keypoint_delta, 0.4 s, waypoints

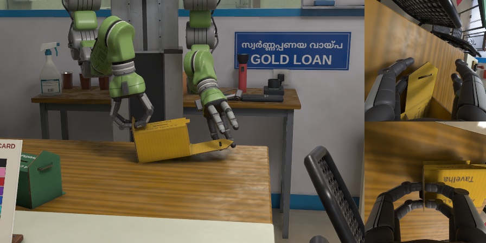R -127 357 1339, 17 99 0, 99 -17 1, 0, tips 20 -10 130, 18 5 130, -18 4 129, -18 -11 129. L 116 392 1351, 28 71 -64, 0 -67 -74, 86, tips 18 71 148, 18 -31 150, -18 -28 149, -18 69 149. Base. Camera 442, 0 25 97, 100 1 0

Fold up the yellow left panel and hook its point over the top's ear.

R528499500468500500468506500t498515489i501480486m499478481r501522483 L492465496485518506487504506t500500500i500500500m500502499r500500500 B500500500
